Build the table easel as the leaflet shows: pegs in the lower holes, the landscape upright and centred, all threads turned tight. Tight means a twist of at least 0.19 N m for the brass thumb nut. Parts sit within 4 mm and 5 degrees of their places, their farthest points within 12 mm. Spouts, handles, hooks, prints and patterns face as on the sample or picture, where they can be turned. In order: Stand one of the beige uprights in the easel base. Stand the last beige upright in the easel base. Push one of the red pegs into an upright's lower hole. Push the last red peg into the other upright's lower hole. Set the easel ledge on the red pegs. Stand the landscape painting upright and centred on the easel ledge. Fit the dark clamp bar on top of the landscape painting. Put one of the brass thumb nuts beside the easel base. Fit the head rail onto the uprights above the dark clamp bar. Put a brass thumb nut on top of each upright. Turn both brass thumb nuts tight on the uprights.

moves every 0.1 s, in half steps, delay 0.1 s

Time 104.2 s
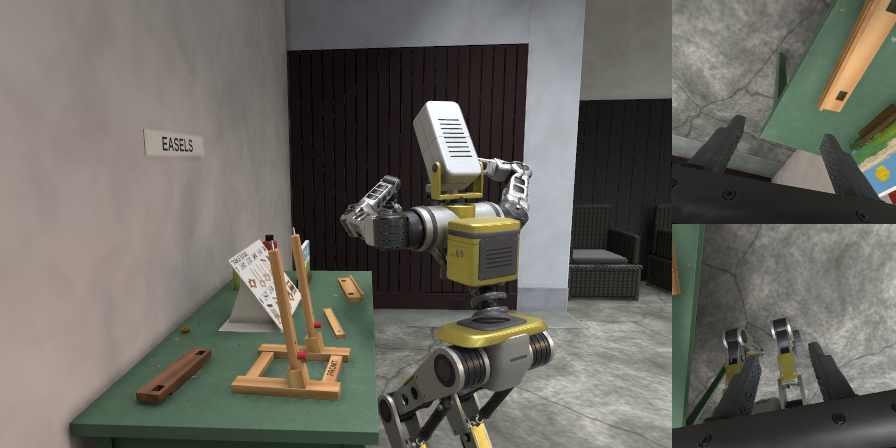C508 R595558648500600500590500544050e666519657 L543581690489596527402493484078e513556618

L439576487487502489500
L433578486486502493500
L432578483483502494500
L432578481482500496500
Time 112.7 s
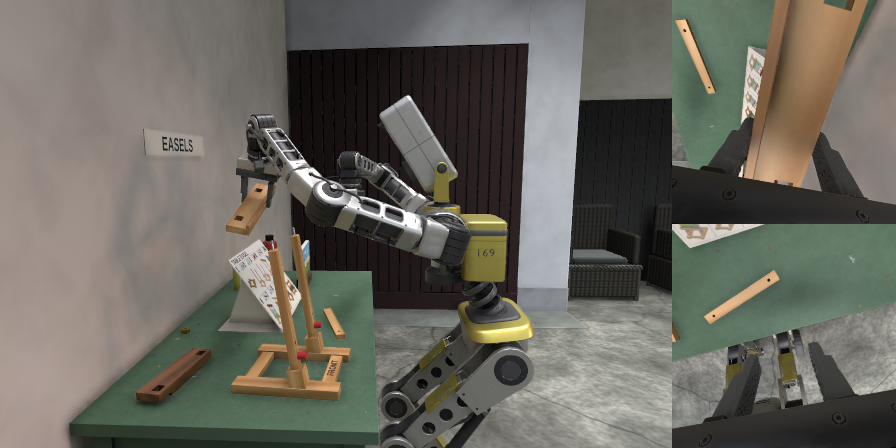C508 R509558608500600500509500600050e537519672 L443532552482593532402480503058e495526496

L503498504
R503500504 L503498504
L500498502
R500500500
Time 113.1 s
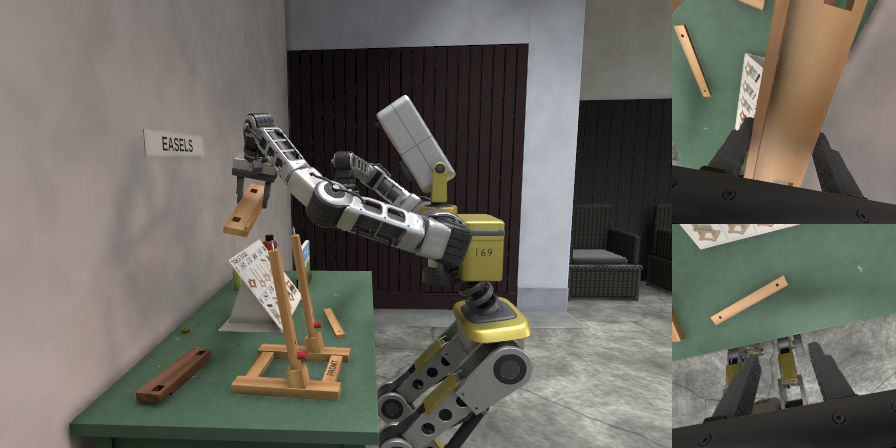C508 R508558608500600500507500600050e536519672 L443531550481593532402480501058e495526496

hold
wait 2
E503500
E520500
E550501
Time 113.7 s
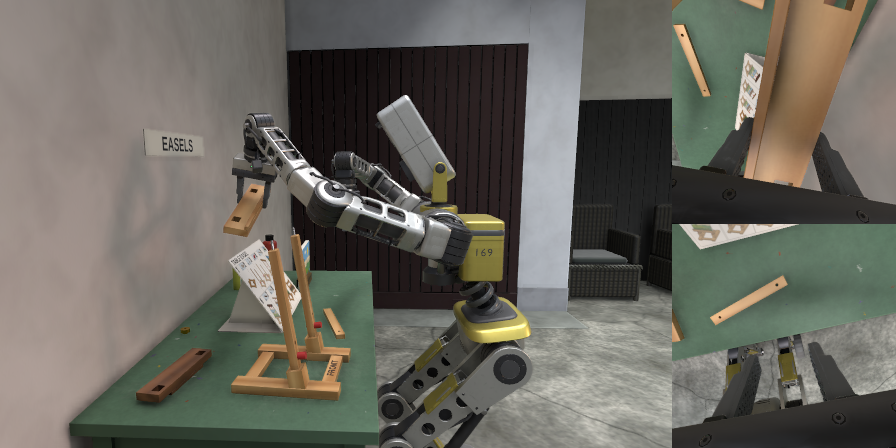C508 R508558607500600500507500600050e536519672 L443531550481593532402480501058e495526496

E584501
E611502
E625502
E622502
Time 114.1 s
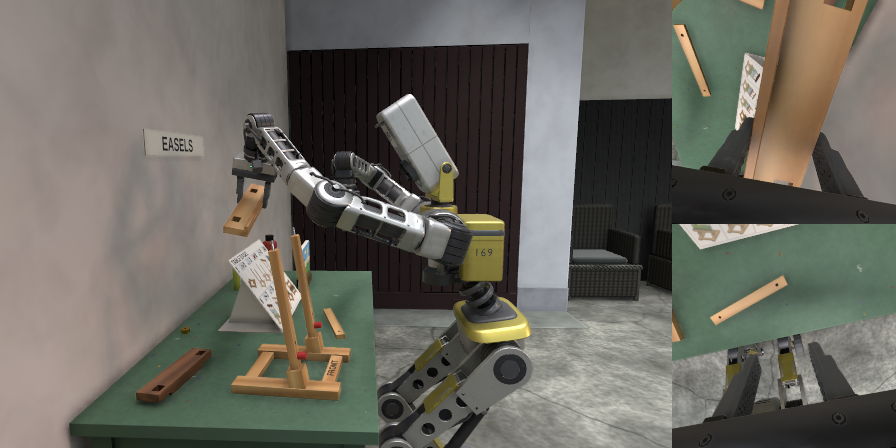C508 R508558607500600500507500600050e536519672 L443531550481593532402480501058e495526496

E603502
E570501
hold
hold
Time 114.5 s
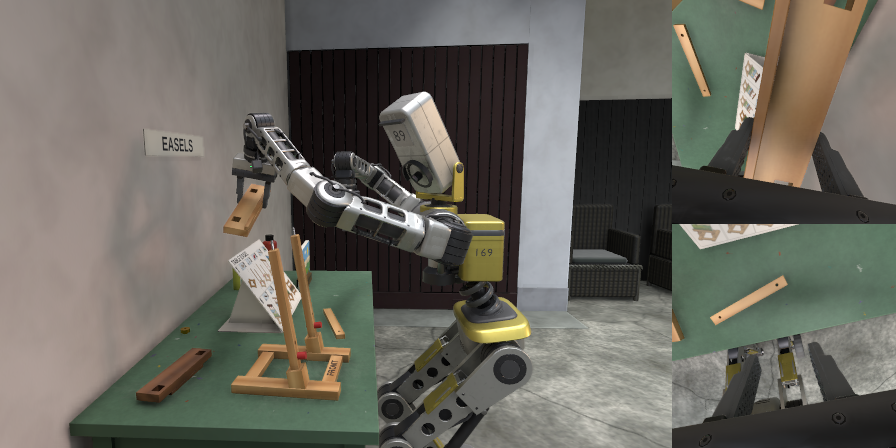C508 R508558607500600500507500600050e536519672 L443531550481593532402480501058e495526496

hold
hold
hold
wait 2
L509500491497502498500
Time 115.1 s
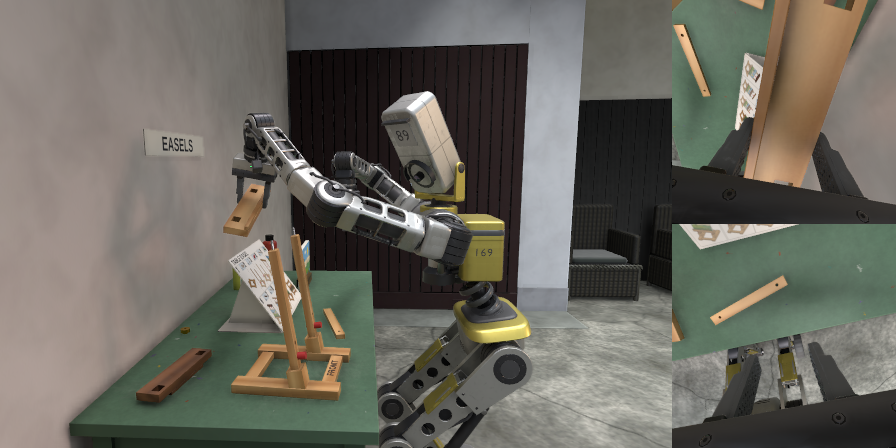C508 R508558607500600500507500600050e536519672 L443531550481593532402480501058e495526496

L518500481494504495500e506494485
L536500464490506490500e511486468
L551502446483508486500e516480457
L561504428476510482500e527466448
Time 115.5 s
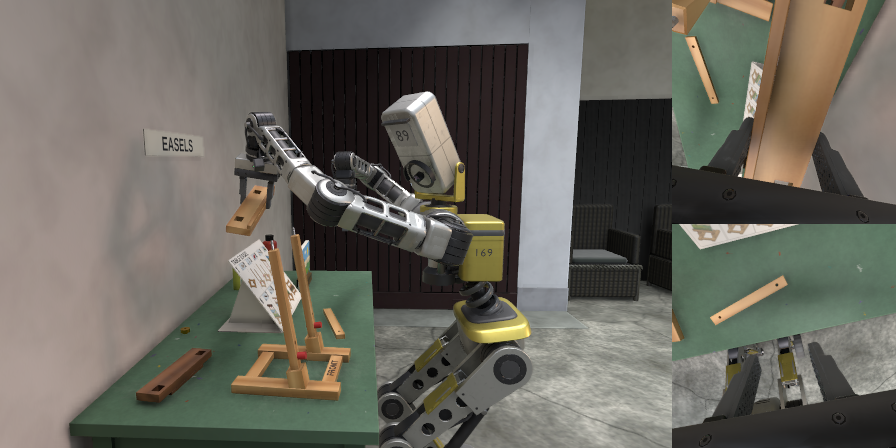C508 R508558607500600500507500600050e536519672 L448532544487596527401485505058e497524490

L566506415472510480500e542450439
L565510409472510477500e554442438
L563516409473508476500e556444446
L553522422479506478500e550458457
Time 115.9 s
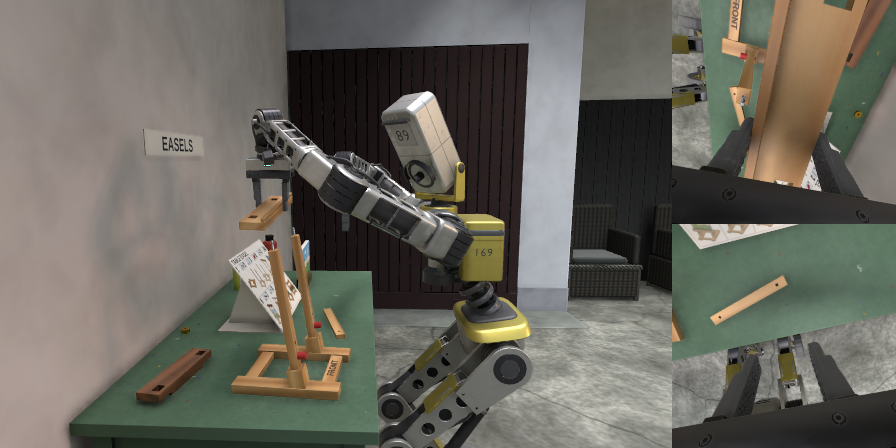C508 R508558607500600500507500600050e536519672 L462534526504600508401503514058e508513477

L543524440484504481500e538472468
L529522459488502486500e522488479
L516516477494500491500e511496488
L507508490498500496500
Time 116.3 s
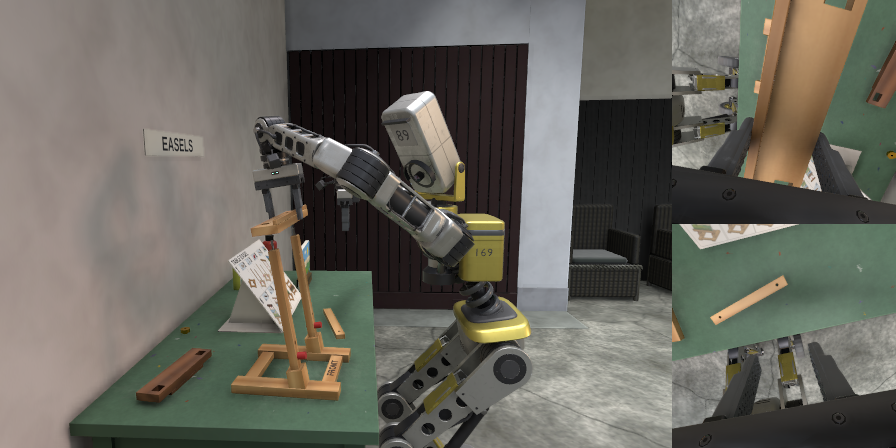C508 R508558607500600500507500600050e536519672 L471539514516599497403517515058e513509471

hold
hold
hold
L502502501
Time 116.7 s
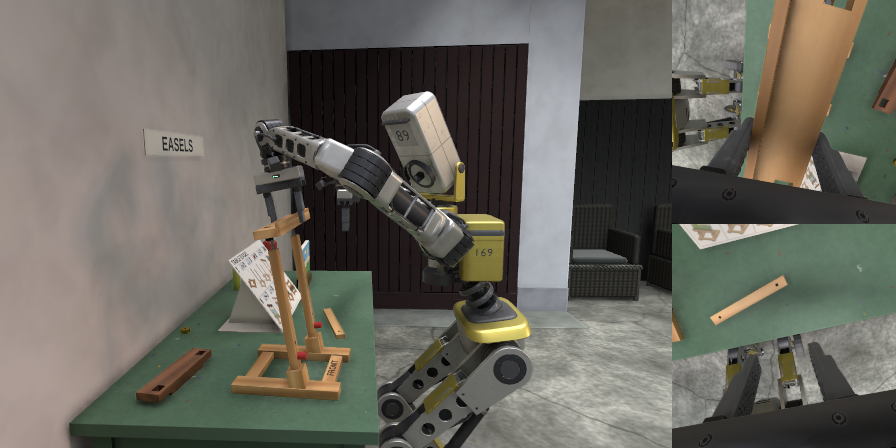C508 R508558607500600500507500600050e536519672 L471540514517598497403517515058e514509471

L502506501e503496500
L502512501e507492497
L504516501e508494496
L507520500e506502492
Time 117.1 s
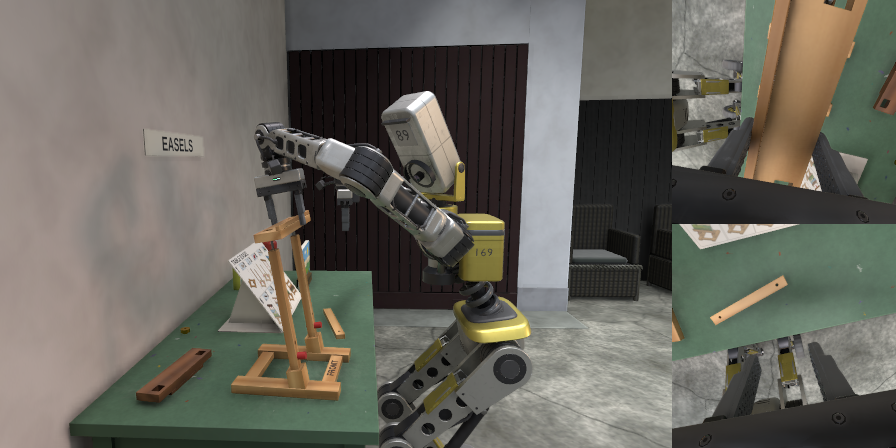C508 R508558607500600500507500600050e536519672 L472543514517598497403518515058e515508470

L507522500e501506491
L504522501498500499500e500506493
L503520500
L503520500
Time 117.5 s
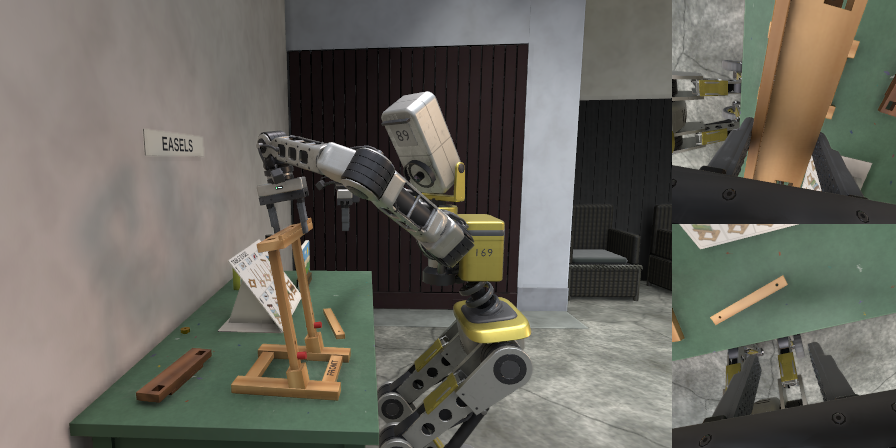C508 R508558607500600500507500600050e536519672 L473548514518598496403518515058e515510469

L506522499
L506524499
L506528499
L506538499
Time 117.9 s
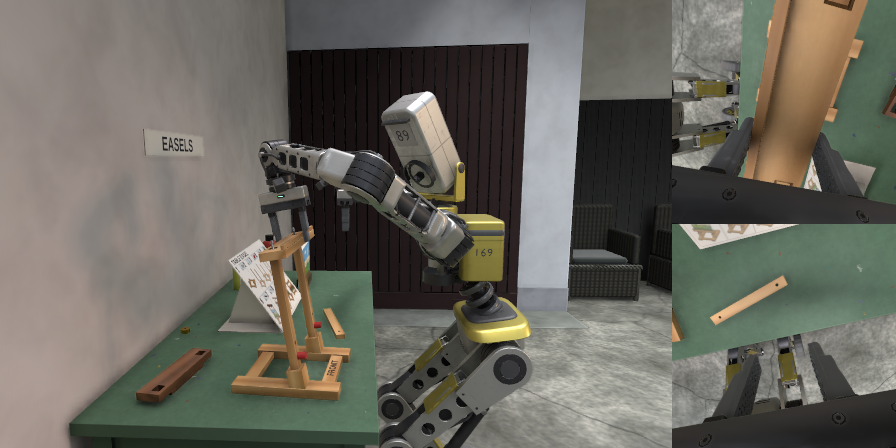C508 R508558607500600500507500600050e536519672 L474554514518598496403518515058e515512466

L507546497
L510556497e503516482
L511568498e500520483
L512576497e500524480
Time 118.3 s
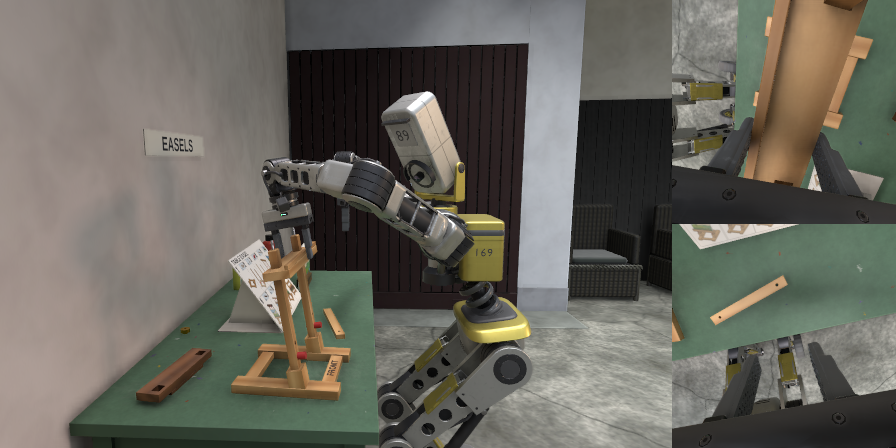C508 R508558607500600500507500600050e536519672 L476566513517598496403518515058e515516462

L514582498e495536479
L514582498e494540481
L512582497500498500500e496532485
L512582497
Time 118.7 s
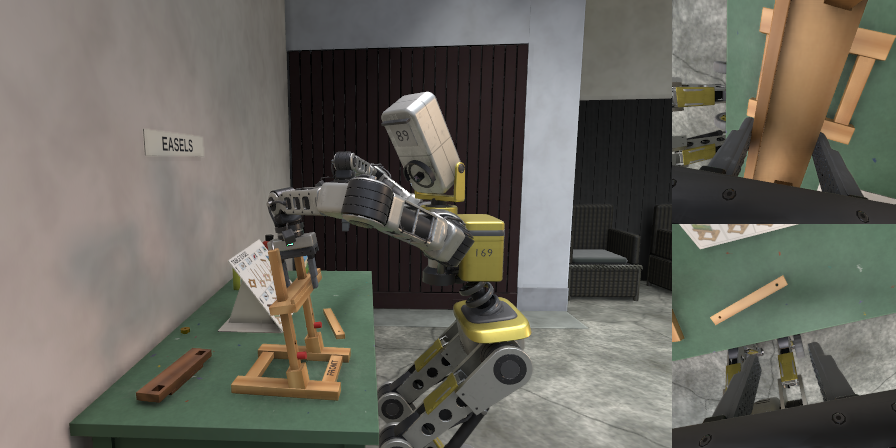C508 R508558607500600500507500600050e536519672 L479585513518598496403518515058e514524458

L515582496
L512574497
L511562498
L508546499
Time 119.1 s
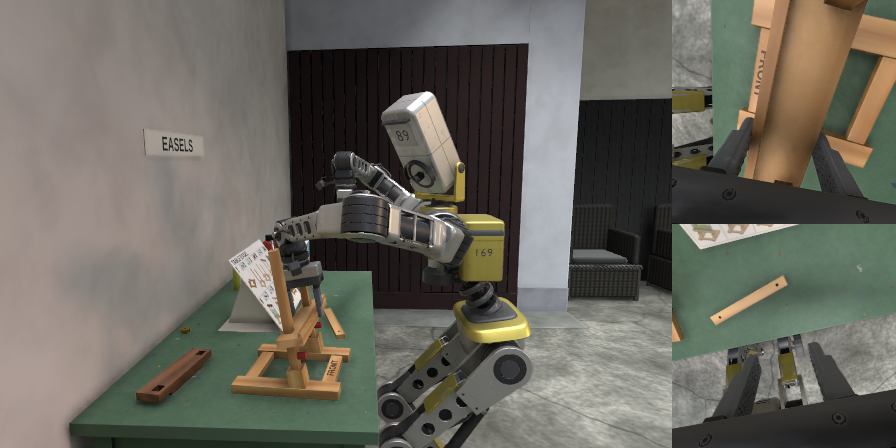C508 R508558607500600500507500600050e536519672 L482603512518598496403518515058e512531457

L506530499
L503516500
L501508498
hold
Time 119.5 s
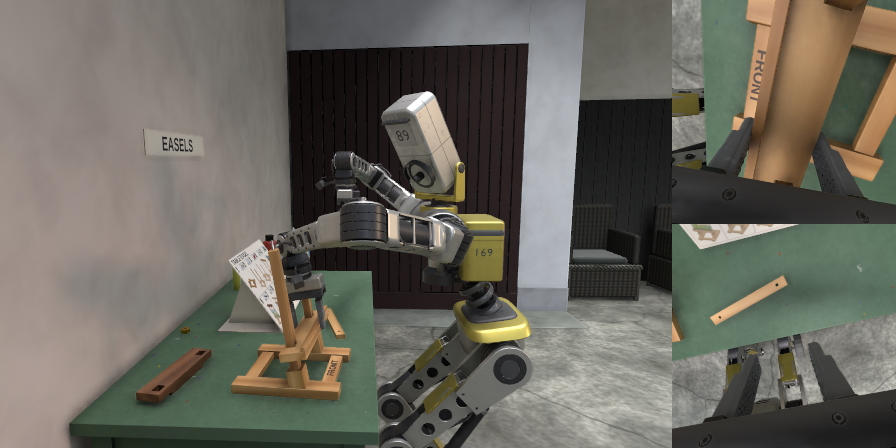C508 R508558607500600500507500600050e536519672 L482606512517598496403518515058e512533456

hold
E494499
E477498
E450495
E419491
E390488
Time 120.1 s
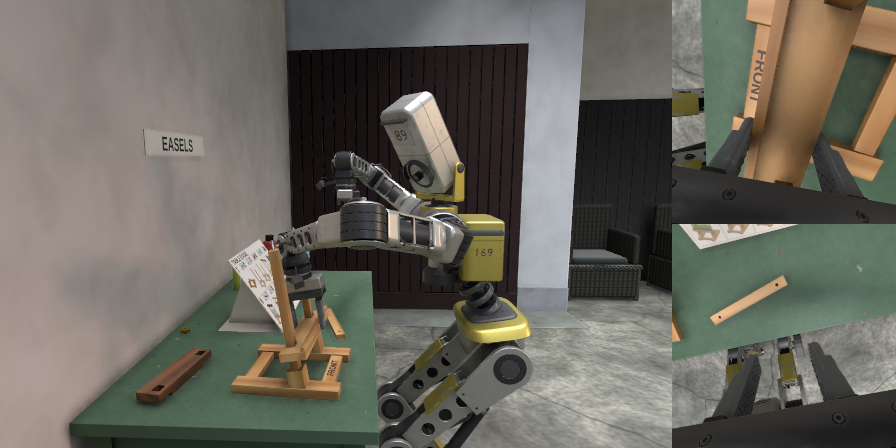C508 R508558607500600500507500600050e536519672 L482606512517598496403518515058e512533456

E367486
E350484
E341483
E340483
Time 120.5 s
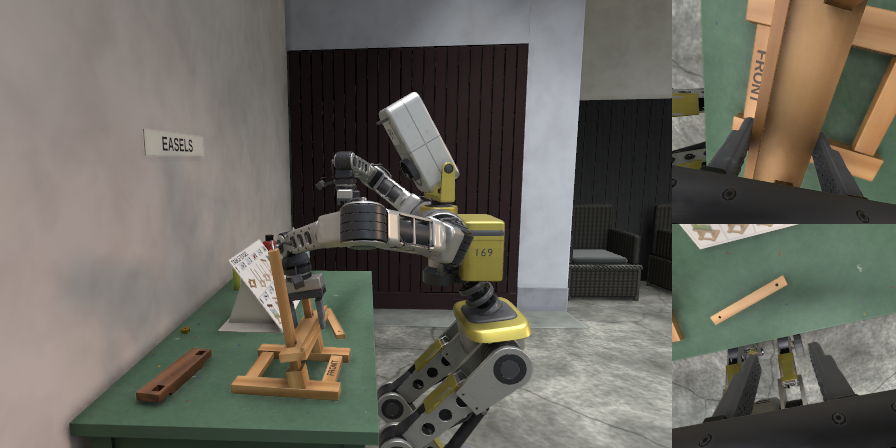C508 R508558607500600500507500600050e536519672 L482606512517598496403518515058e512533456

E347483
E362485
E384487
E413491
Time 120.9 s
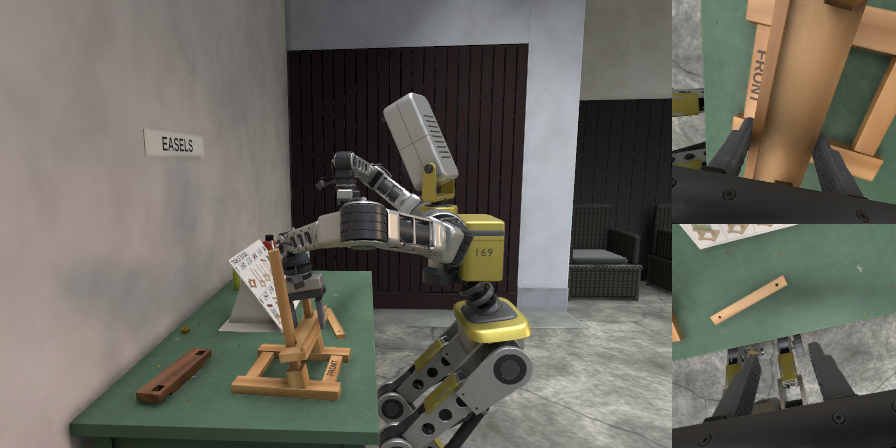C508 R508558607500600500507500600050e536519672 L482606512517598496403518515058e512533456

E445494
hold
hold
hold
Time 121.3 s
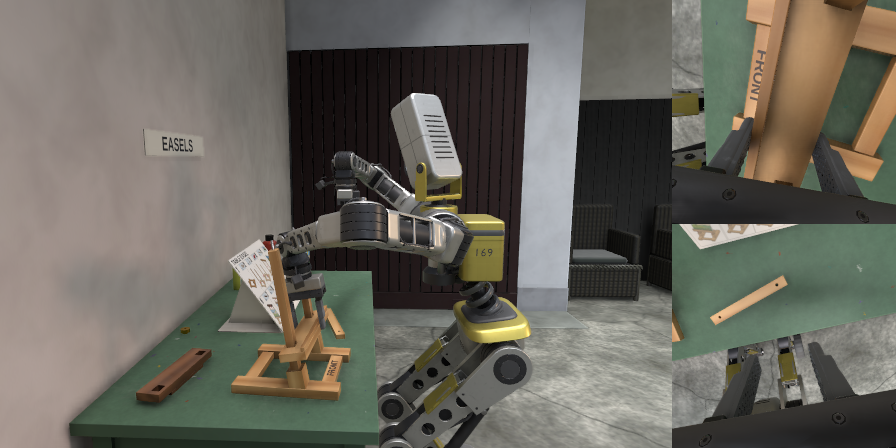C508 R508558607500600500507500600050e536519672 L482606512517598496403518515058e512533456

hold
hold
hold
R495502511500496500490 L500504500498500499520
R489506524500488500500 Le498494503
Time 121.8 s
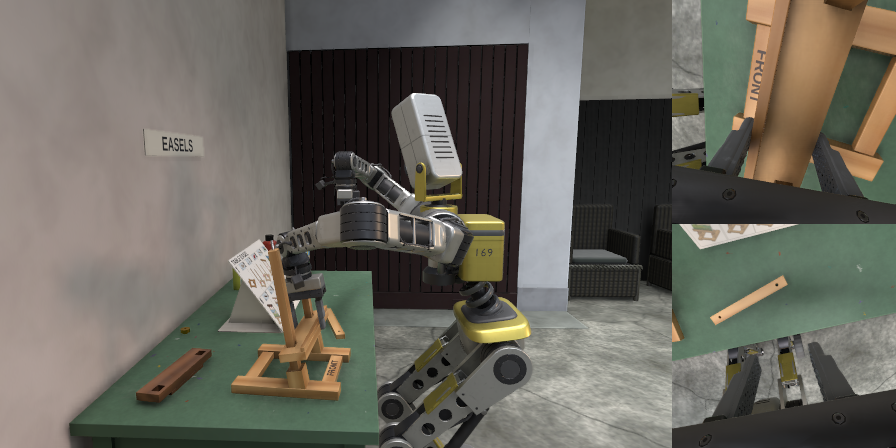C508 R507558608500600500506500600040e536519673 L482606512518598496403518515073e512533457

R479512546500478500500 L500492500
R472516565500470500500 L499478502
R464518584500462500500 L503460499
R460522593502456501500 L514444497
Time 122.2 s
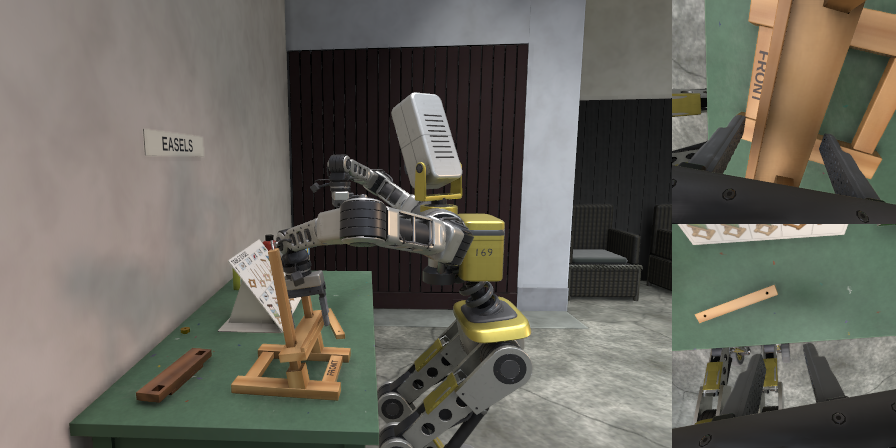C508 R501562622500600499484501599040e541527679 L483602512518598496403518515078e512531456

R460522598502454501500 L532432495e532470480
R457522598502454501500 L549426494500498500500
R457522598502454501500e525524516 L561426495499492502500
R457522598502454501500e518520512 L568430499499484502500
